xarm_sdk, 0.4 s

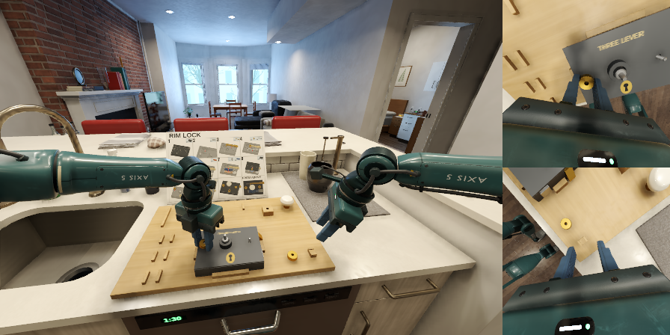R 451 -237 1024, 23 25 -94, 90 -42 11, 41. L 487 70 978, -1 0 -100, -52 -85 0, 26. Base. Camera 121 -11 1359, 90 -11 -41, -13 -99 0
right.set_servo_cartesian([451.5, -236.9, 1024.4, 173.5, -18.8, 67.1])
right.set_gripper_position(314)
left.set_servo_cartesian([486.6, 69.5, 977.9, 179.7, 0.3, -31.6])
left.set_gripper_position(198)
base.move(0.0, 0.0, 0.0)

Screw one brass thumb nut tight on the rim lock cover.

right.set_servo_cartesian([451.8, -237.1, 1024.5, 173.5, -18.9, 67.1])
left.set_servo_cartesian([488.8, 68.0, 977.9, 179.9, -0.5, -82.4])
left.set_gripper_position(1)
